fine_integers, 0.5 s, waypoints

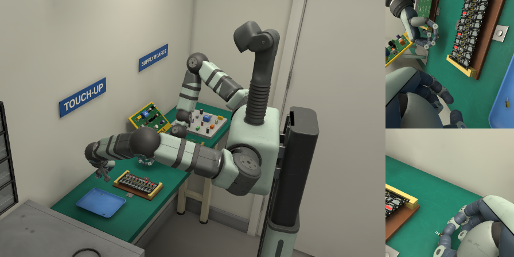R 467 -160 23, 15 53 -83, 97 -26 1, 0, tips 15 32 91, 16 44 92, 5 37 57, -8 35 51. L 578 26 76, 39 -10 -92, 39 92 6, 4, tips 14 -27 91, 15 -52 92, 5 -36 62, -8 -34 55. Base. Camera 89 1257 1049, 11 -86 -49, -98 -18 8
46694,-16026,2296,-21542,-16550,-6601,0,1475,3201,9065,1630,4401,9192,541,3656,5694,-814,3482,5051,57827,2577,7643,5652,26678,-288,440,1440,-2707,9058,1501,-5165,9178,542,-3648,6212,-831,-3416,5506,0,0,0

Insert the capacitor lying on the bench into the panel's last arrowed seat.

47086,-14888,3738,-19038,-20586,-4328,0,1482,3455,8909,1678,4051,8991,538,3656,5736,-812,3485,5042,57806,2584,7654,5650,26677,-292,420,1443,-2694,9055,1481,-5094,9169,540,-3673,6167,-834,-3406,5432,-7,-1,-2
